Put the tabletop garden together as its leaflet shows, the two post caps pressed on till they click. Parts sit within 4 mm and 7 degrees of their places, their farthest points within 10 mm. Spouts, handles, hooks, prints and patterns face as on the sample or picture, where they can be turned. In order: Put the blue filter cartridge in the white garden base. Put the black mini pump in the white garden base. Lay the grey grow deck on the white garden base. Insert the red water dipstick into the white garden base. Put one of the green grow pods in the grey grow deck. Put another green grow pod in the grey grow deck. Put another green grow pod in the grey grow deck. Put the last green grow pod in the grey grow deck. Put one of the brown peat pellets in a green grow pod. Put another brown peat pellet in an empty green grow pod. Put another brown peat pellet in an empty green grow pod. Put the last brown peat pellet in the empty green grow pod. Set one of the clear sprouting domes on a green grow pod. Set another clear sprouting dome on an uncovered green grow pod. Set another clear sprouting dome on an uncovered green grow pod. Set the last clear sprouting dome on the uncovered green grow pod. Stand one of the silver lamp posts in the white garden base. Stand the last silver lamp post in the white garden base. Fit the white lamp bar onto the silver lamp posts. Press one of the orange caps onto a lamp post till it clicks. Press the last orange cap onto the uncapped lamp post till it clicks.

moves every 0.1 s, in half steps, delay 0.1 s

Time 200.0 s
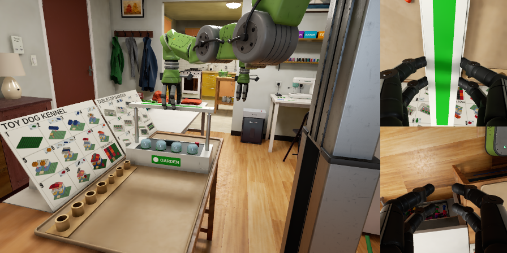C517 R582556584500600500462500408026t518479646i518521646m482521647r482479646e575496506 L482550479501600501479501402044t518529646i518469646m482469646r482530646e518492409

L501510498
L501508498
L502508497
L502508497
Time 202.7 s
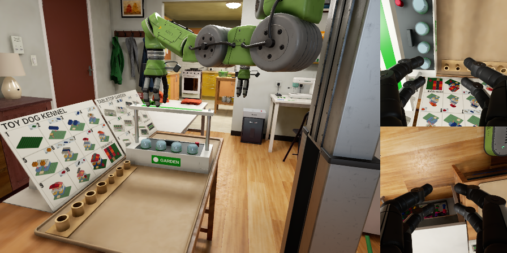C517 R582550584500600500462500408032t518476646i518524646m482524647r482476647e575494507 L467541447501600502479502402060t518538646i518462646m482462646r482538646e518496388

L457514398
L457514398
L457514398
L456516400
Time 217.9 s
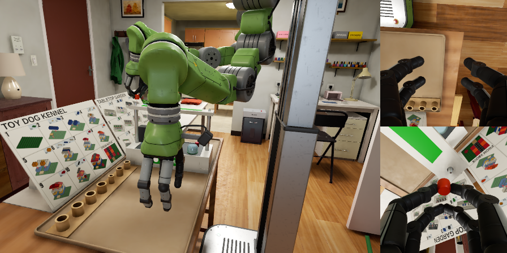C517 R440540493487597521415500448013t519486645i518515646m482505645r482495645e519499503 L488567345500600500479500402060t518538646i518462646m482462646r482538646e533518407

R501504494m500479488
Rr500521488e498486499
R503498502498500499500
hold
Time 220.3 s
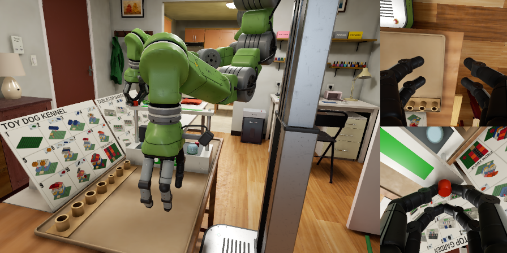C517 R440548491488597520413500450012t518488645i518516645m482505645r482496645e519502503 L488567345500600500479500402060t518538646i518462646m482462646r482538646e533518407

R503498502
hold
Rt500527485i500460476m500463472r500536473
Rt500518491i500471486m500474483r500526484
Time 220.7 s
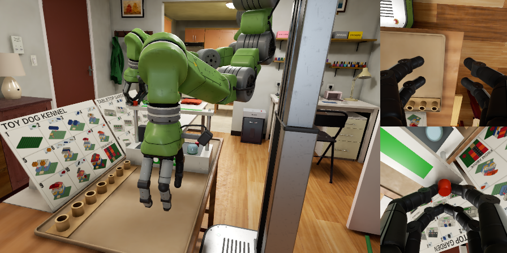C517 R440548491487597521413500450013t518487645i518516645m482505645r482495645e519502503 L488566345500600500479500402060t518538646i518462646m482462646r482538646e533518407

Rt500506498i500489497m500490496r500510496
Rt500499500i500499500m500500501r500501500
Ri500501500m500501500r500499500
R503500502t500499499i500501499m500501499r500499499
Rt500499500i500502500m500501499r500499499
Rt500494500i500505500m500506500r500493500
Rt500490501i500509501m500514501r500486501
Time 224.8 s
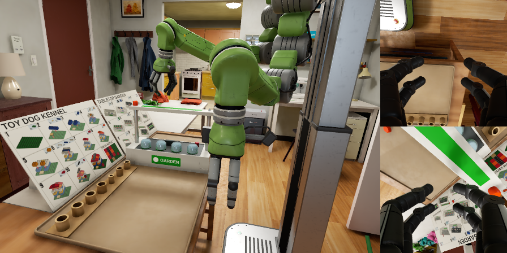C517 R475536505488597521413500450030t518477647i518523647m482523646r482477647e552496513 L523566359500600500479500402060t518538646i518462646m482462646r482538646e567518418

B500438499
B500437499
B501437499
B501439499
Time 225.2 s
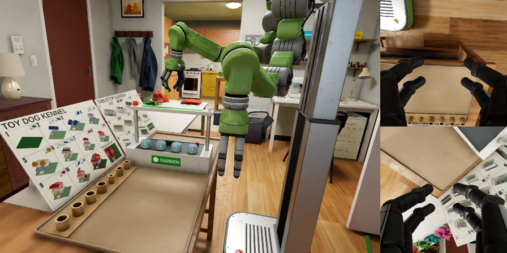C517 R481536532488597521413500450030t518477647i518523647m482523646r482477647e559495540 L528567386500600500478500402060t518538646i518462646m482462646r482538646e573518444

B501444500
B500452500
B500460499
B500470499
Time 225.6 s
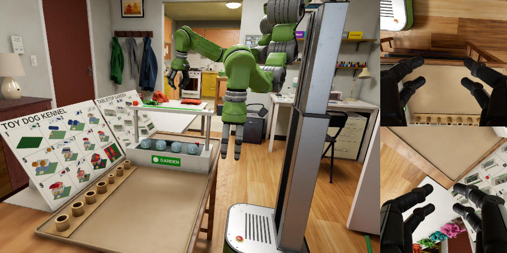C517 R486536551488597520413499450030t518477647i518523647m482523646r482477647e564495561 L534566405500600500478500402060t518538646i518462646m482462646r482538646e578518465

B500482500
hold
hold
hold
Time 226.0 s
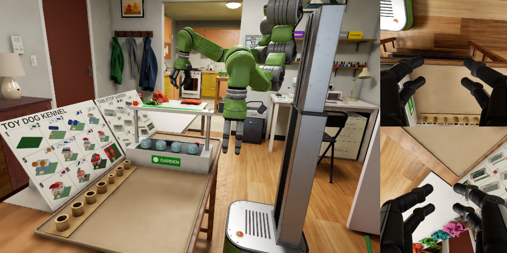C517 R487536555488597520413500450030t518477647i518523647m482523646r482477647e565495565 L534566409500600500478500402060t518538646i518462646m482462646r482538646e579518470

hold
hold
hold
hold
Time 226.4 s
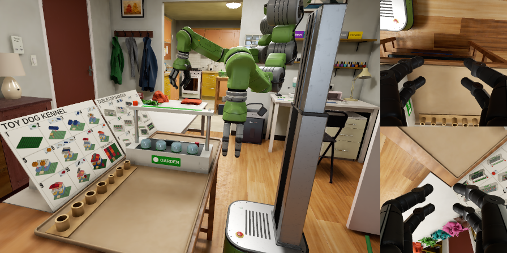C517 R487536555488597521413500450030t518477647i518523647m482523646r482477647e565495565 L534566409500600500478500402060t518538646i518462646m482462646r482538646e579518470

hold
hold
hold
R506512483500498500500
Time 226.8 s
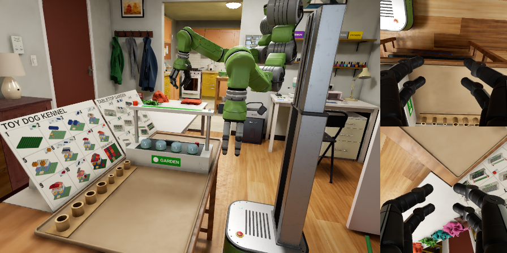C517 R487536554488597521413500450030t518477647i518523647m482523646r482477647e565495565 L534567409500600500478500402060t518538646i518462646m482462646r482538646e579518470

R513530468498496499500
R527550460495496497500
R541566452493496496500
R549576448492496498500
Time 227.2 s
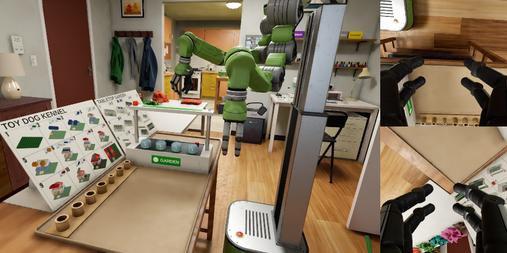C517 R492547545490598518415501448030t518477647i518523647m482523646r482477647e569501563 L534566409500600500478500402060t518538646i518462646m482462646r482538646e579518470

R550580446492496498500
R551580444491494495500
R549580443491494495500
R548580445491494495500
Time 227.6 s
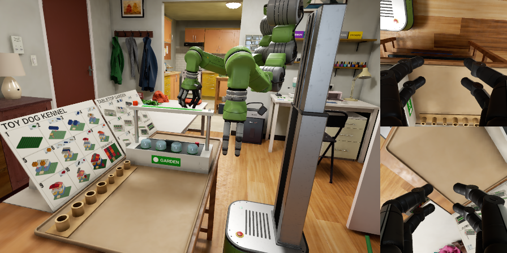C517 R504567531493599512417501444030t518477647i518523647m482523646r482477647e575511561 L534567409500600500478500402060t518538646i518462646m482462646r482538646e579518470

R550580446491494495500
R551580444490496496500
R551580444490496496500
R550580446491494495500
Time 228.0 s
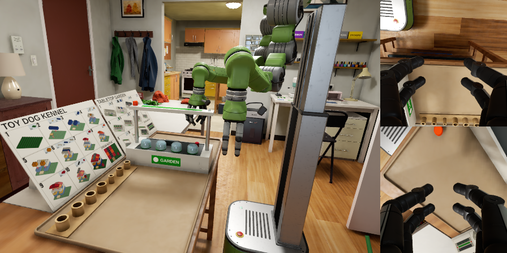C517 R515585519497600506419501441030t518477647i518523647m482523646r482477647e580517559 L534566409500600500478500402060t518538646i518462646m482462646r482538646e579518470

R547576447493494496500
R543568454492496498500
R536556461492496498500
R527540472
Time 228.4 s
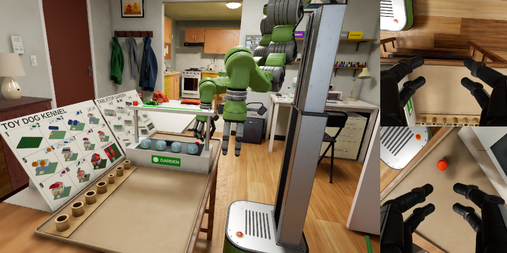C517 R523599509499600502421501439030t518477647i518523647m482523646r482477647e582520555 L534567409500600500478500402060t518538646i518462646m482462646r482538646e579518470

R516524482496498500500
R510512492
hold
R502498501
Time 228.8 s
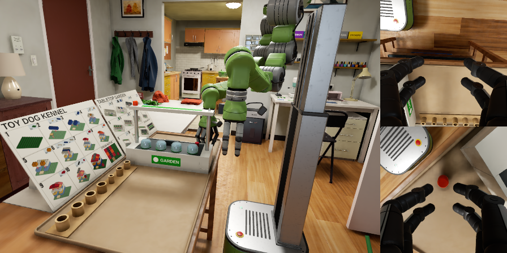C517 R525602507500600500422500438030t518477647i518523647m482523646r482477647e583521554 L534566409500600500478500402060t518538646i518462646m482462646r482538646e579518470

hold
R502500501
R502514501
R503528502
R502532504
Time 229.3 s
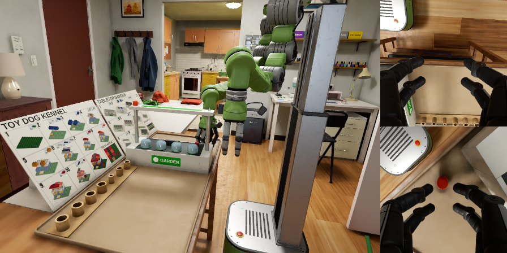C517 R525607507500600500422500438030t518477647i518523647m482523646r482477647e582520554 L534567409500600500478500402060t518538646i518462646m482462646r482538646e579518470

R501526503
R503514502
hold
hold
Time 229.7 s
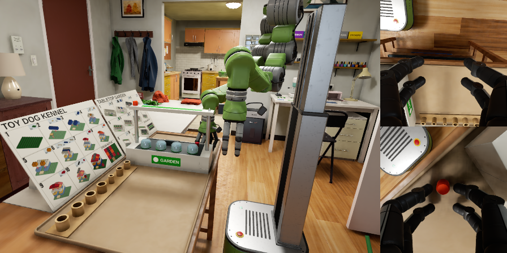C517 R525610507500600500422500438030t518477647i518523647m482523646r482477647e581520553 L534567409500600500478500402060t518538646i518462646m482462646r482538646e579518470

hold
Rt500503500i500497500m500498500r500503500
Rt500505500i500495500m500496500r500505500
Rt500505500i500495500m500495500
Rt500505500i500495500m500495500r500505500
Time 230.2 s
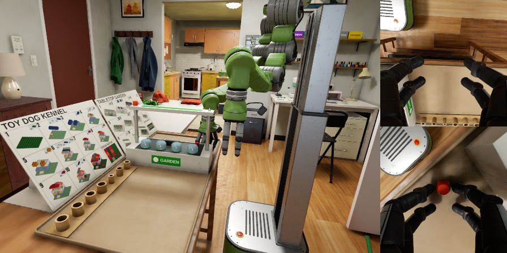C517 R525609507500600500422500438022t518481647i518519647m482520646r482481647e581520553 L534567409500600500478500402060t518538646i518462646m482462646r482538646e579518470

Rt500505500i500495500m500495500r500505500
Rt500505500i500495500m500495500r500505500
Rt501500500i500500499m500495500r500505500
R502500501t500499499i500500499m500495500r500505500
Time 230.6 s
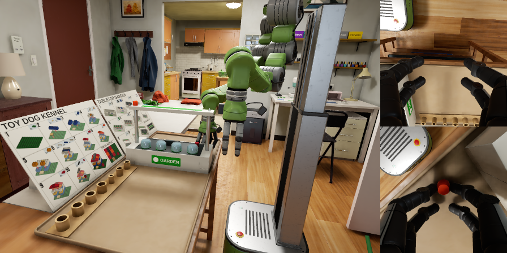C517 R525609507500600500422500438018t518484647i518518647m482514646r482486647e581520553 L534566409500600500478500402060t518538646i518462646m482462646r482538646e579518470

Rm500495500r500505500
Rm500495500r500505500
Rm500495500r500505500
Rm500495500r500505500
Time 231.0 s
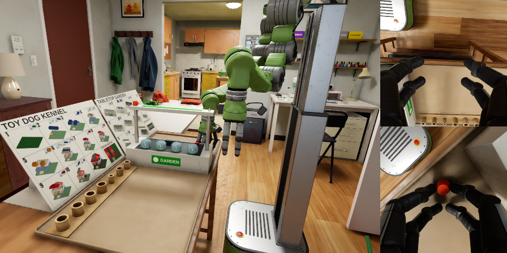C517 R525610507500600500422500438020t518482646i518518646m482508647r482492647e581520553 L534567409500600500478500402060t518538646i518462646m482462646r482538646e579518470

Rm500497500r500502500
Rt500513495i500481492m500482490r500518490
Rt500526487i500464480m500466476r500534476
Rt500534479i500454467m500457463r500544462
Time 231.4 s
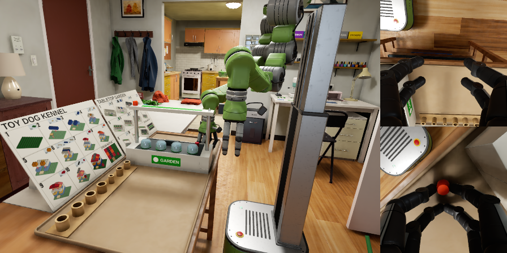C517 R525610507500600500422500438015t518484646i518515645m482505645r482495646e581520553 L534566409500600500478500402060t518538646i518462646m482462646r482538646e579518470

R502494501i500456469m500459465r500542464
R502476501498498499500i500455468m500459465r500542464
R502456501500496500500t501532481
R502438501500490500500
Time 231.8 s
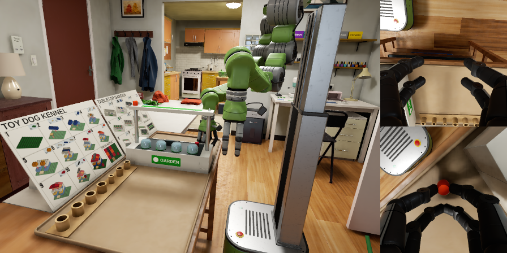C517 R525605507500600500422500437013t518486645i518515645m482504645r482495645e582521554 L534567409500600500478500402060t518538646i518462646m482462646r482538646e579518470

R501428498500484500500
R499424497500480500500
R500422496501480498500e498478496 Le498502499
R500422493501480498500
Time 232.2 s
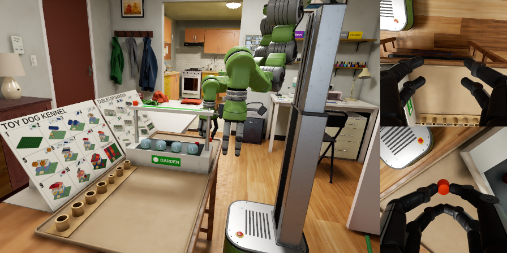C517 R525588506500600499432500427013t519486645i518515645m482504645r482495645e584519556 L534566409500600500479500402060t518538646i518462646m482462646r482538646e579518470

R498422487500480500500
R498424485500480500500
R499422483501480498500
R497412475501480498500
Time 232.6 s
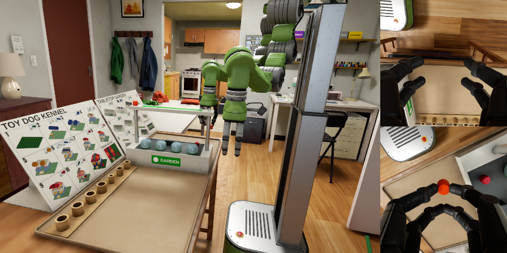C517 R524569502500600499445500416013t519486645i518515645m482504645r482495645e582514553 L534567409500600500478500402060t518538646i518462646m482462646r482538646e579518470

R493404463500482500500
R488406450500490500500
R487410441
R487416429
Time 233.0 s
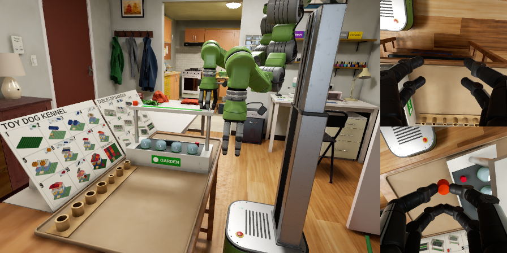C517 R521549490500600499451500413013t519486645i518515645m482504645r482495645e576502545 L534566409500600500478500402060t518538646i518462646m482462646r482538646e579518470

R486426423
R485446425e468428441 Le498502499
R487468433
R493498458
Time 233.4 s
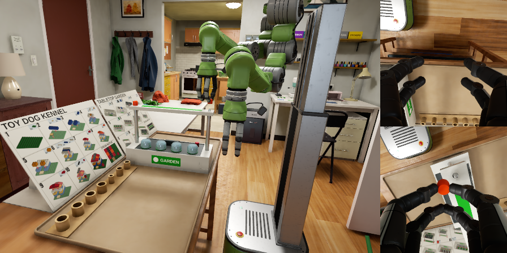C517 R517539474501600500451501413013t519486645i518515645m482504645r482495645e570487532 L534567408500600500479500402060t518538646i518462646m482462646r482538646e579518470

R499518483
R504518498
R503506502
Rt499531482i501455468
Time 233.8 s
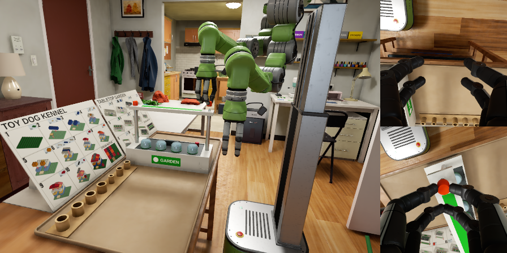C517 R517542473501600500451500413013t519486645i518515645m482504645r482495645e569487530 L534566409500600500478500402060t518538646i518462646m482462646r482538646e579518470

Ri501455468
R503500502i502455468
R503506502498500503500i502455468
R504512505i502455468
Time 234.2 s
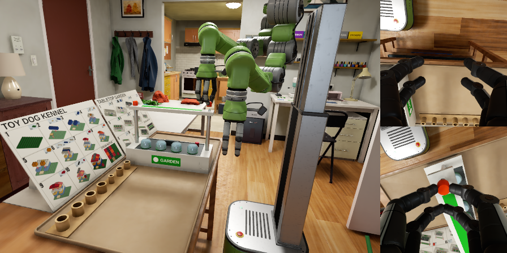C517 R517543473500600499451499413013t518486645i518515645m482504645r482495645e569488531 L534567408500600500478500402060t518538646i518462646m482462646r482538646e579518470

R504514505498500503500i502455468
R505516503i502455468
R504516500i502455468
R502518501i502455468
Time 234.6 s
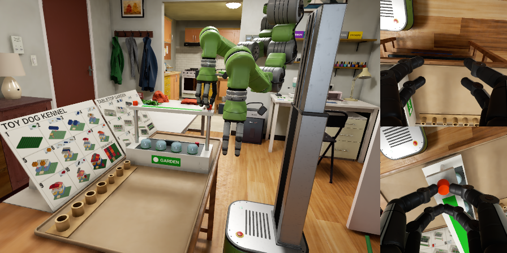C517 R518547473498600498451498413013t518486645i518515645m482504645r482495645e570491531 L534566409500600500478500402060t518538646i518462646m482462646r482538646e579518470

R502518504i502455468
R506522506503500499500i502455468
R507528507504500498500i502455469
R509532508i502455469
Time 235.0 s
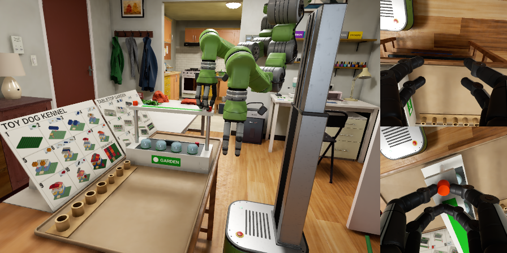C517 R518548473499600498451498413013t518486645i518515645m482504645r482495645e570491531 L534566409500600500478500402060t518538646i518462646m482462646r482538646e579518470

R508536510504498498500t500532481
R507540511507498497500
R507542511
hold
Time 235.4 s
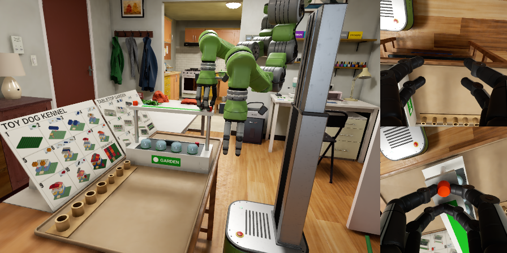C517 R518549473500600498451498413013t518487644i518515644m482504645r482495645e569491531 L535566409500600500478500402060t518538646i518462646m482462646r482538646e579518470

R505528508504500500500
R503516507503500502500
R500504504502500504500
R501496503501500503500
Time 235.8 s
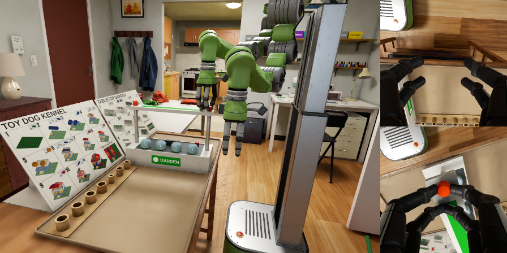C517 R518549473499600498451498413013t518486645i518515644m482504645r482495645e570491531 L534567408500600500479500402060t518538646i518462646m482462646r482538646e579518470

R502496501501500503500
hold
hold
R505498503
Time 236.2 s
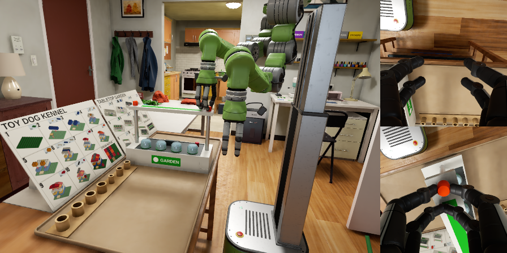C517 R517548473499600499451498413013t518486645i518515645m482504645r482495645e570491531 L534566409500600500478500402060t518538646i518462646m482462646r482538646e579518470

Rt500525487i500464480m500467476r500534476
R503498502t500509497i500486496m500487494r500513494
R506498501t500499500i500500501m500500501r500500501
Rt500499500i500501500m500501500r500499500
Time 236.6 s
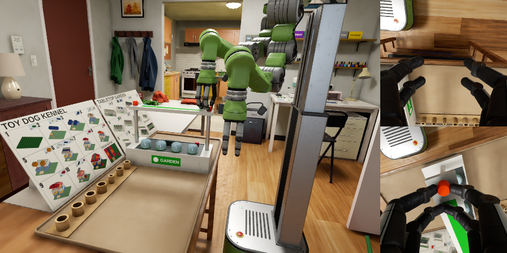C517 R518548473498600498451498413016t518484646i518516646m482506646r482494646e571492531 L534566409500600500478500402060t518538646i518462646m482462646r482538646e579518470

Rt500499499i500501499m500501499r500499499
Rt500499499i500501499m500501499r500499499
Rt500494500i500505500m500507500r500494500
R502496501t500495500i500504500m500507500r500493500
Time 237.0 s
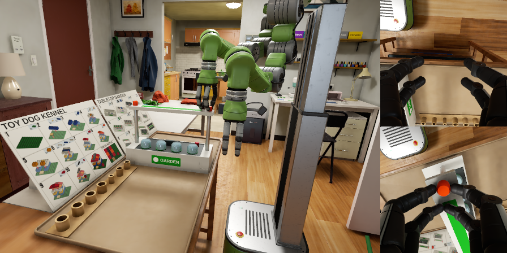C517 R518548473498600499451498413021t518481645i518519645m482508645r482492646e571492531 L534566409500600500478500402060t518538646i518462646m482462646r482538646e579518470

R501484503t501491501i500509501m500516501r500484501
R502468504500502500500t501487501i500513501m500519501r500481501
R509448508t500483501i500517501m500522501r500478501
R522434514t500485501i500515501m500518501r500482500
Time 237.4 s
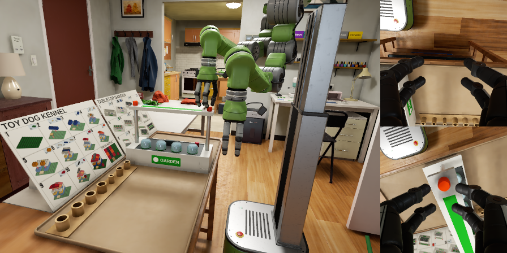C517 R518542473498600499451498413048t519467646i518531646m482527647r482473647e571490531 L534567409500600500478500402060t518538646i518462646m482462646r482538646e579518470

R535422519t500492500i500509500
R544418525500500500500t500499500i500503500m500506500
R544424525
R539438521
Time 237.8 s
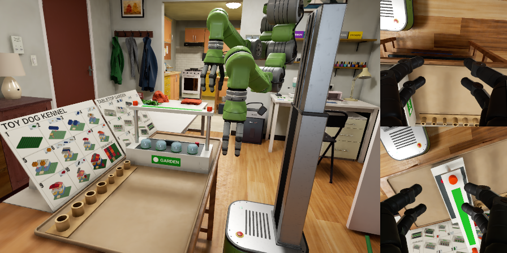C517 R527523478498600498451497413063t518461646i518540647m482539647r482461647e576486535 L534566409500600500478500402060t518538646i518462646m482462646r482538646e579518470

R527454517
R517472510
R509488505
R505496503
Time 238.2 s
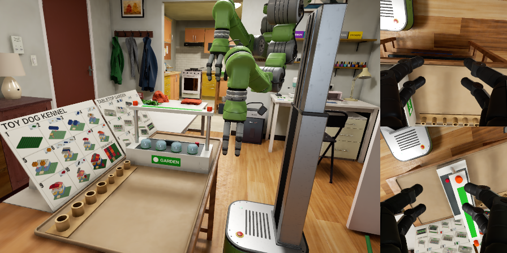C517 R530518480498600498451498413063t518461646i518540647m482539647r482461647e578483537 L534567409500600500478500402060t518538646i518462646m482462646r482538646e579518470

hold
hold
hold
hold
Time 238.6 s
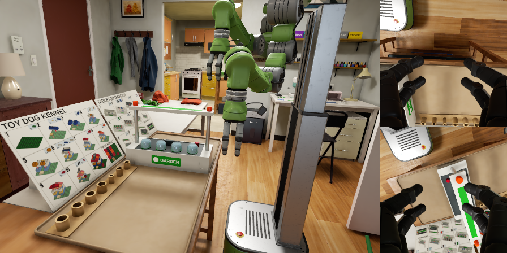C517 R530518480498600498451498413063t518461646i518540647m482539647r482461647e578482537 L534566409500600500478500402060t518538646i518462646m482462646r482538646e579518470

hold
R503500502
hold
hold
